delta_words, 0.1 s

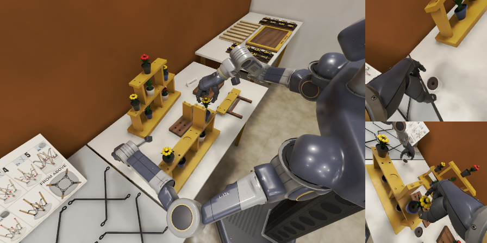R 96 557 626, -1 100 0, -100 -1 4, 29, tips 14 16 124, 15 77 126, 6 44 67, -10 41 59, -21 41 54. L -271 765 448, 0 100 0, 67 0 -74, 50, tips 15 -2 125, 15 -91 126, 6 -44 74, -10 -40 66, -21 -39 60. Base. Camera 846, -2 74 67, 100 2 0

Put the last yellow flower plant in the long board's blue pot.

R left 2 down 13 near 1 tipnear 1 cw 1 tipleft 1 close 15t500506499i500495499m500500500r500500500l501500501 L right 0t500500500i500500500m500500500r500500500l500500500 B500500500
